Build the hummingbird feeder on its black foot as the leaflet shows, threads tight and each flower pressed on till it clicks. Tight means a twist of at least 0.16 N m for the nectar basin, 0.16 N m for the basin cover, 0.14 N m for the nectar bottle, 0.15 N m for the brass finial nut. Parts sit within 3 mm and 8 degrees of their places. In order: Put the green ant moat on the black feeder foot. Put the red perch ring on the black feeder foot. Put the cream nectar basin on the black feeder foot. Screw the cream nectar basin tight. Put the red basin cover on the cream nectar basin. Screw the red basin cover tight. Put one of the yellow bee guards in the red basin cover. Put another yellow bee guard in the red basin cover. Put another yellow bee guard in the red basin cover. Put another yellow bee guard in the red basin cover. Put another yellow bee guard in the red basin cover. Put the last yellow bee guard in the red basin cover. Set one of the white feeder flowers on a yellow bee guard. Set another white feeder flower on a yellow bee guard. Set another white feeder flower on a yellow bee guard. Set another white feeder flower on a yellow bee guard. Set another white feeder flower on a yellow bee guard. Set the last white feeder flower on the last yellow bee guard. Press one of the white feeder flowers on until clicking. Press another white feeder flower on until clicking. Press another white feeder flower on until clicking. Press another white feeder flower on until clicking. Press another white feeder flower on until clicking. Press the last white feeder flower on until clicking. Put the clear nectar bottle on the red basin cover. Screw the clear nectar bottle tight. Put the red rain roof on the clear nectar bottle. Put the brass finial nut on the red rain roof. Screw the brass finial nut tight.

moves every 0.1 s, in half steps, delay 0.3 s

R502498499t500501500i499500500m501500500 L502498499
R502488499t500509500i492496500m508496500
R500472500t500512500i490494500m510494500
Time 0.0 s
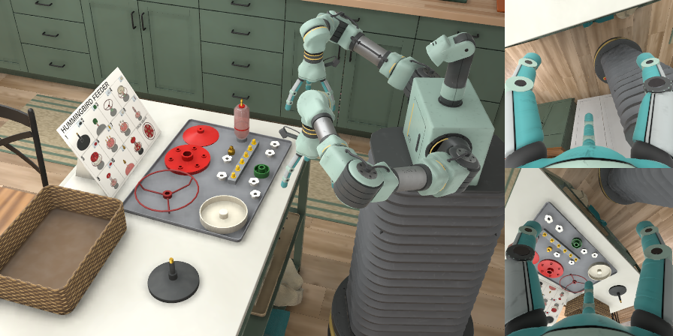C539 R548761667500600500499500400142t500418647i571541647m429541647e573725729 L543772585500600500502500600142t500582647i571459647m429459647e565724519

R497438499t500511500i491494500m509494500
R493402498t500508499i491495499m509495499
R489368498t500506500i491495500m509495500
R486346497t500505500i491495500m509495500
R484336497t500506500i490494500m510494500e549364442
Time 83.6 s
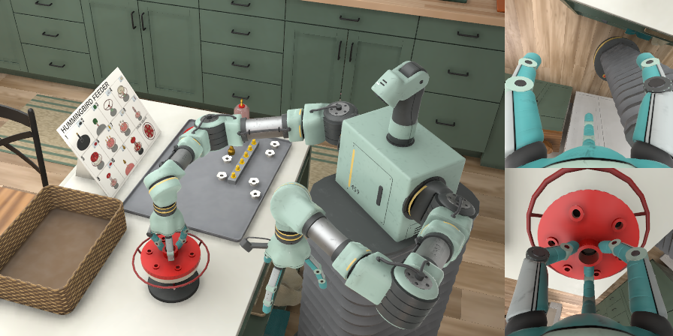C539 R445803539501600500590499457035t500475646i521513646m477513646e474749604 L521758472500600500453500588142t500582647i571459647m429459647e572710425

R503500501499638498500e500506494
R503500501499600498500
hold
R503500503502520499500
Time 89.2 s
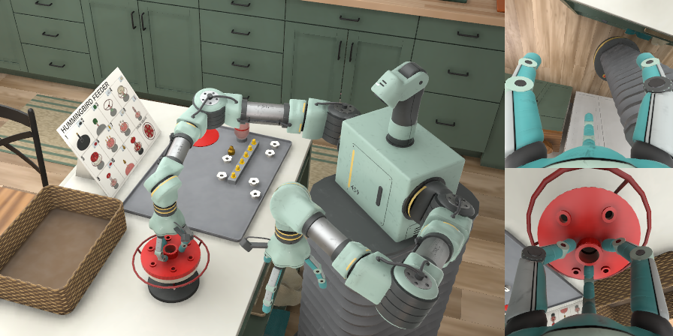C539 R445803539500600500401500484042t500470646i525515646m475514646e473728603 L521757472500600500453500588142t500582647i571459647m429459647e572710425

Rt500509497i489493496m510494496
Rt500516494i481489491m517490491
Rt500516494i480488490m518490491
R503498501500524500500
R503498503500566500500
R503500503500606500500e499526503
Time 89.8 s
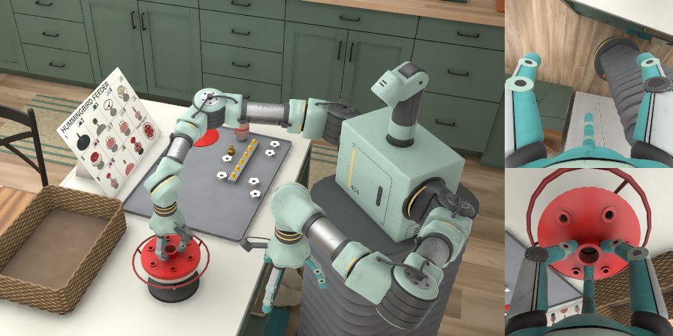C539 R445803539500600500401500484036t500473646i523514646m478512645e473728603 L521758472500600500453500588142t500582647i571459647m429459647e572710425

R503500501500628500500t500512495i484492493m513491494
R503500501500636500500t500510497i486494495m510493496
R501500502500640500500
R501500502500640500500t500512495i485492493m512492494
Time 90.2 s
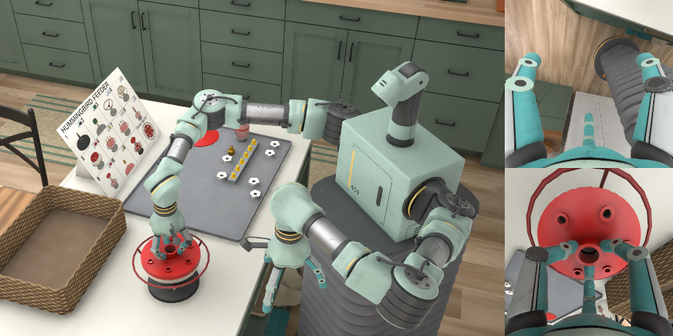C539 R445803539500600500402500521035t500474646i523513646m479513645e473729603 L521757472500600500453500588142t500582647i571459647m429459647e572710425

R501500502500640500500t500514494i483491492m515491493
R501500502500640500500t500516494i481490491m517490492
R501500502501640502500t500515494
R501500502501640502500
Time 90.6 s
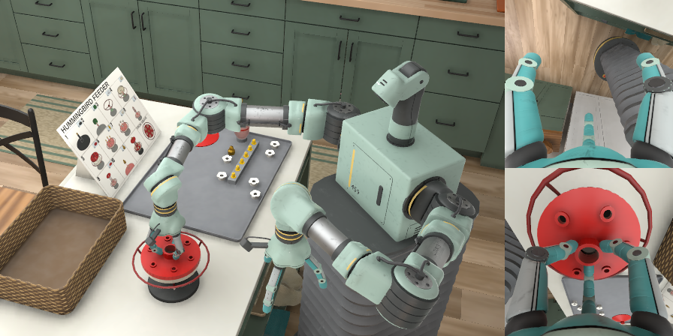C539 R446804539501600500446501584036t500473646i523513646m479512645e473733604 L521757472500600500453500588142t500582647i571459647m429459647e572710425

R501500502500640500500
R499500503500640500500
R499500503500640500500
R499500503502640499500
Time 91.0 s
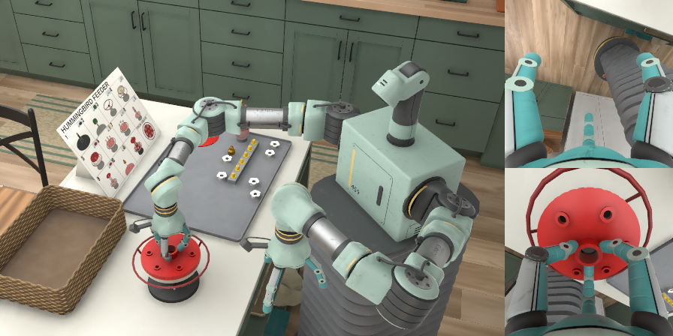C539 R446804539500600500522500598035t500473646i522513646m478512645e473736604 L521757472500600500453500588142t500582647i571459647m429459647e572710425

R499500504500640500500
R499500504500640500500
R499500504500640500500
R499500504502640499500
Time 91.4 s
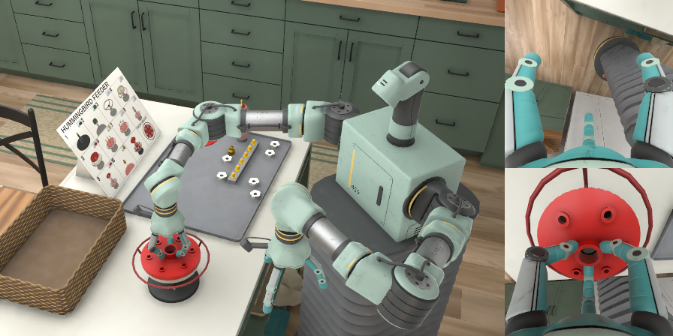C539 R446804539500600500585500553035t500474646i522513646m478512645e473739605 L521758472500600500453500588142t500582647i571459647m429459647e572710425

R501500504502640499500
R501500504502640499500
R502500506500640500500
R502500506500628500500e504536492
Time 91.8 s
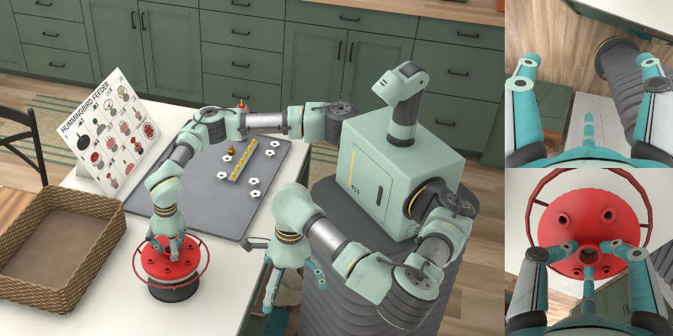C539 R445804539500600499597500477035t500474646i522514646m478513646e473743605 L521758472500600500453500588142t500582647i571459647m429459647e572710425

R502500506500604500500
R501500504502584499500m518488491
R503500503502570499500
R503500503502568499500i479492491m515485491
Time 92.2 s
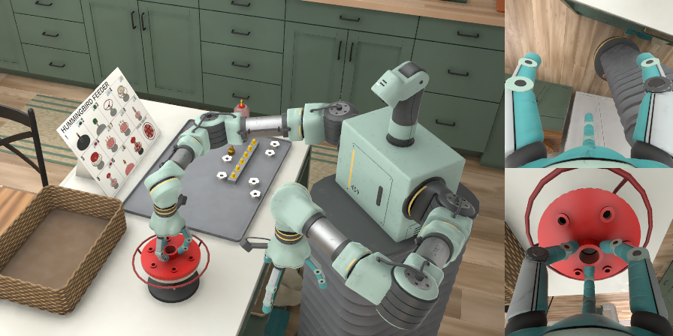C539 R445804539500600499555500416035t500475646i523513646m479514646e473747605 L521758472500600500453500588142t500582647i571459647m429459647e572710425

R504500505500566500500
R504500505500554500500i477495491m513483492
R504500505500534500500
Ri476498490m511481491
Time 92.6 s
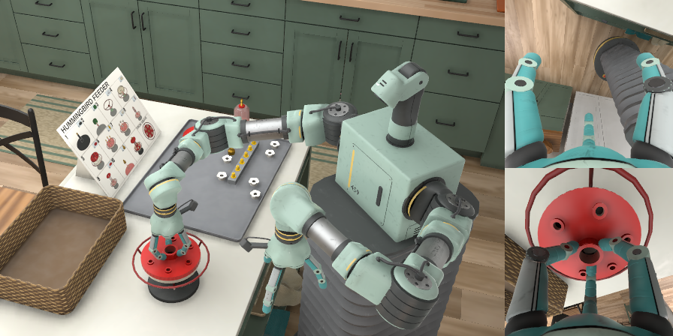C539 R445804539500600500517500401035t500475646i525511646m481516645e474751604 L521757472500600500453500588142t500582647i571459647m429459647e572710425

Ri475499490m510479491
hold
Ri475501491m510477491
Rt500510496i481497493m510484493
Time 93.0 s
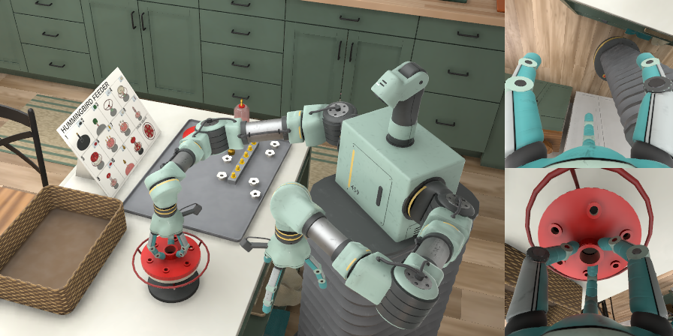C539 R445804539500600500498500400035t500475645i525509646m483518645e474752604 L521757472500600500453500588142t500582647i571459647m429459647e572710425

R503498503t500503499i493500499m503494499
Rt500499500i501500500m499500500
R503496503t500498500i502501500m498501500
Rt500497500i502502500m497501500
R503494501500502500500t500496500i503503500m496501500
R503492501t500493500i505506500m491501500
R503486501t500493501i503506501m490499501
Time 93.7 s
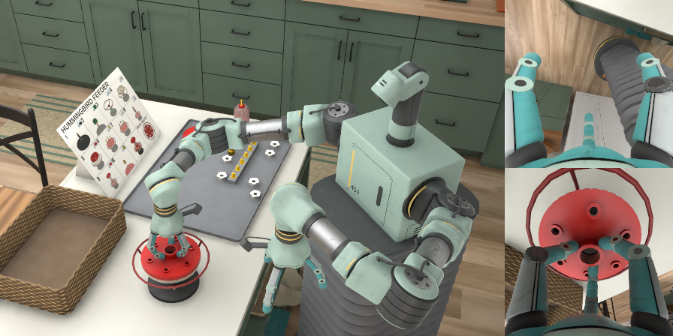C539 R445804539500600500497500400040t500473646i527510646m481520645e474752604 L521757472500600500453500588142t500582647i571459647m429459647e572710425

R503478501m492498501
R502474499i500503501
R502472499i500502500
Rt500499500m499499500
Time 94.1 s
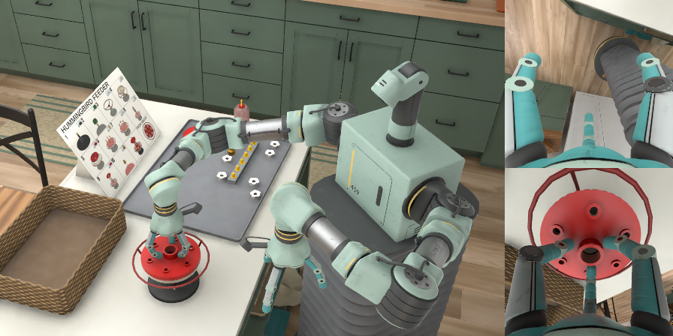C539 R445803540500600500496500400053t500466646i531515646m472520646e474752604 L521757472500600500453500588142t500582647i571459647m429459647e572710425

R504488501
hold
R503496501
hold
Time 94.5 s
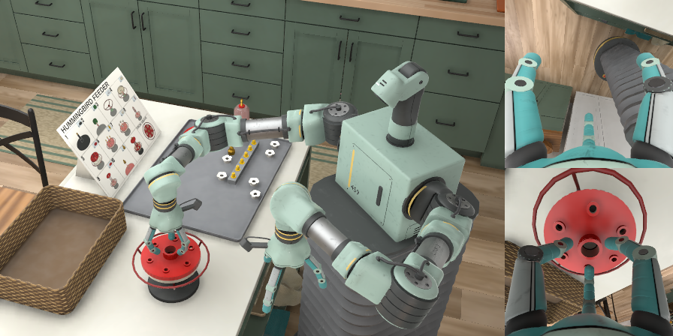C539 R445800539500600500497500400055t500465647i531518647m469518646e474749604 L521757472500600500453500588142t500582647i571459647m429459647e572710425

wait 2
R503482503t500504500i496498500m503498500
R506468511t500512500i489494500m510494500
R516454537500496500500t500512500m510494500
R526454567500492500500t500511500i490494500m510494500
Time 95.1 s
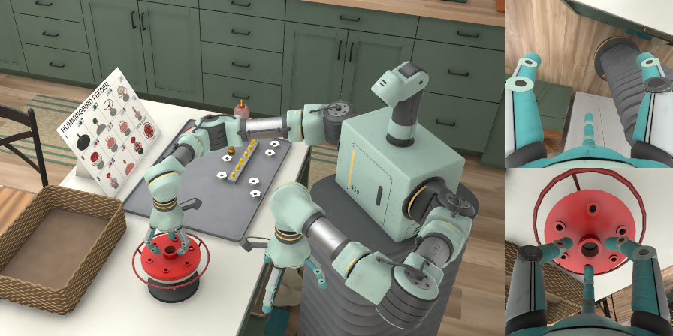C539 R445799539500600500497500400055t500464647i531518647m469518646e474749604 L521757472500600500453500588142t500582647i571459647m429459647e572710425

R538472603500486500500t500504499i494496498m506497498
R546496628500482500500t500503500i497498500m502499500
R551518641500480500500t500504499i495497498m505497498
R553532645499480498500t500510496i489494495m511493495
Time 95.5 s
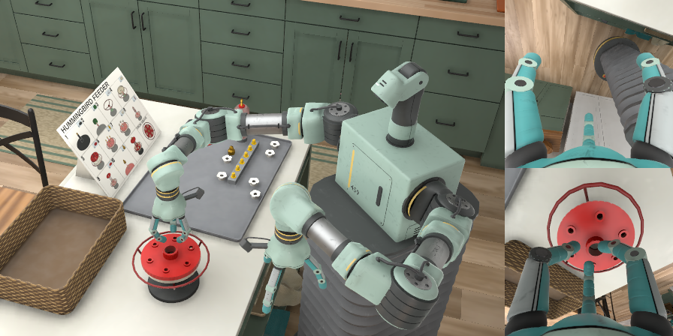C539 R448793546500600500499500400030t500477647i520512647m479512647e474746609 L521758472500600500453500588142t500582647i571459647m429459647e572710425

R553536645499480498500t500501499i498499499m502499499
R553538645502480499500t500497501i503502502m497502502
R554536644502478499500
R554536642502478499500
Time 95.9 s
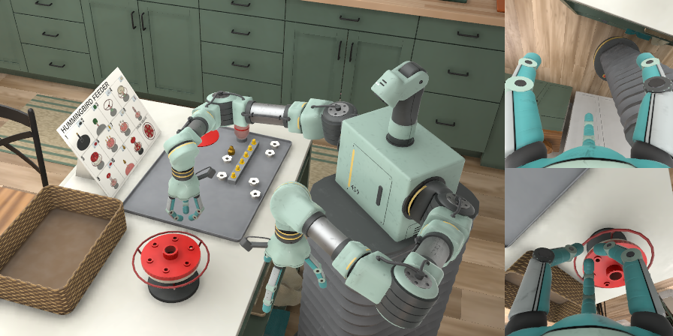C539 R455796569499600499510499401014t500484644i512507644m487507643e480747631 L521757472500600500453500588142t500582647i571459647m429459647e572710425

R554536642500478500500t500499501
R554536642500478500500
R554536642500480500500
R554536642500480500500
